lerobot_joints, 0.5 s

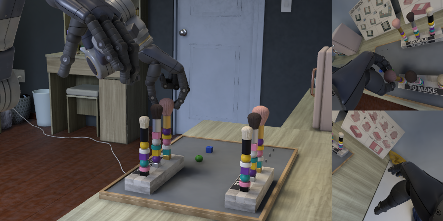R joints 0 28 12 119 2 -110 -12, 460 -245 1098, 0 0 -100, 100 0 0, 96, tips 15 -12 123, 21 106 124, 4 106 125, -13 107 122, -28 104 102. L joints 45 25 -87 114 -11 -105 70, 416 137 975, 0 0 -100, -87 -50 0, 31, tips 15 -22 124, 24 -69 125, 7 -67 126, -10 -40 66, -21 -39 60. Torso joints 699. Base. Camera 822 -856 1198, -37 90 -22, 92 38 1
{"right_j1.pos": -0.2, "right_j2.pos": 28.1, "right_j3.pos": 12.5, "right_j4.pos": 119.2, "right_j5.pos": 1.8, "right_j6.pos": -110.5, "right_j7.pos": -11.6, "right_grip.pos": 100, "right_thumb_x.pos": 14.9, "right_thumb_y.pos": -12.0, "right_thumb_z.pos": 123.1, "right_index_x.pos": 21.1, "right_index_y.pos": 105.6, "right_index_z.pos": 124.2, "right_middle_x.pos": 3.9, "right_middle_y.pos": 106.3, "right_middle_z.pos": 125.3, "right_ring_x.pos": -12.5, "right_ring_y.pos": 106.7, "right_ring_z.pos": 121.6, "right_little_x.pos": -28.2, "right_little_y.pos": 104.4, "right_little_z.pos": 102.2, "left_j1.pos": 44.6, "left_j2.pos": 24.8, "left_j3.pos": -86.5, "left_j4.pos": 114.4, "left_j5.pos": -11.1, "left_j6.pos": -104.7, "left_j7.pos": 70.1, "left_grip.pos": 32, "left_thumb_x.pos": 14.5, "left_thumb_y.pos": -22.3, "left_thumb_z.pos": 124.4, "left_index_x.pos": 24.0, "left_index_y.pos": -69.2, "left_index_z.pos": 125.3, "left_middle_x.pos": 6.7, "left_middle_y.pos": -66.7, "left_middle_z.pos": 125.6, "left_ring_x.pos": -9.8, "left_ring_y.pos": -40.0, "left_ring_z.pos": 66.3, "left_little_x.pos": -21.4, "left_little_y.pos": -38.9, "left_little_z.pos": 59.7, "t1.pos": 698.9, "forward.pos": 0.0, "left.pos": 0.0, "turn_left.pos": 0.0}

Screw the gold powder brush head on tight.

{"right_j1.pos": -0.2, "right_j2.pos": 28.2, "right_j3.pos": 12.4, "right_j4.pos": 119.3, "right_j5.pos": 1.8, "right_j6.pos": -110.6, "right_j7.pos": -11.5, "right_grip.pos": 100, "right_thumb_x.pos": 14.9, "right_thumb_y.pos": -12.0, "right_thumb_z.pos": 123.1, "right_index_x.pos": 21.1, "right_index_y.pos": 105.6, "right_index_z.pos": 124.3, "right_middle_x.pos": 3.9, "right_middle_y.pos": 106.3, "right_middle_z.pos": 125.3, "right_ring_x.pos": -12.6, "right_ring_y.pos": 106.7, "right_ring_z.pos": 121.6, "right_little_x.pos": -28.2, "right_little_y.pos": 104.3, "right_little_z.pos": 102.2, "left_j1.pos": 57.4, "left_j2.pos": 27.5, "left_j3.pos": -96.0, "left_j4.pos": 118.0, "left_j5.pos": -4.3, "left_j6.pos": -94.8, "left_j7.pos": 58.7, "left_grip.pos": 12, "left_thumb_x.pos": 17.1, "left_thumb_y.pos": -46.5, "left_thumb_z.pos": 117.9, "left_index_x.pos": 21.9, "left_index_y.pos": -57.1, "left_index_z.pos": 122.1, "left_middle_x.pos": 5.9, "left_middle_y.pos": -56.9, "left_middle_z.pos": 121.0, "left_ring_x.pos": -9.7, "left_ring_y.pos": -39.9, "left_ring_z.pos": 61.0, "left_little_x.pos": -19.9, "left_little_y.pos": -38.9, "left_little_z.pos": 54.3, "t1.pos": 698.4, "forward.pos": 0.0, "left.pos": 0.0, "turn_left.pos": 0.0}
